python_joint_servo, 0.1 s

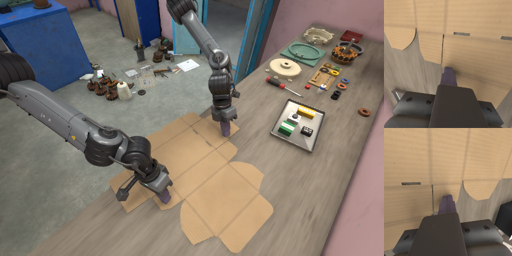R joints 33 9 -34 47 -26 -49 -45, 624 -156 796, 35 4 -94, 93 13 35, 0. L joints 31 17 -37 54 -33 -44 -41, 609 191 798, 36 -8 -93, -91 20 -37, 0. Torso joints 560. Base. Camera 827 -270 1409, -42 48 -77, 74 68 2
right.servo_j([0.574, 0.156, -0.590, 0.823, -0.446, -0.849, -0.793])
right.gripper.move(0.000)
left.servo_j([0.536, 0.293, -0.641, 0.946, -0.569, -0.772, -0.712])
left.gripper.move(0.000)
torso.move(0.560)
base.move(0.000, 0.000, 0.000)

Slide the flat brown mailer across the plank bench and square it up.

right.servo_j([0.582, 0.145, -0.598, 0.779, -0.438, -0.809, -0.810])
right.gripper.move(0.004)
left.servo_j([0.515, 0.301, -0.638, 0.961, -0.573, -0.785, -0.699])
torso.move(0.558)
base.move(0.000, 0.000, 0.001)
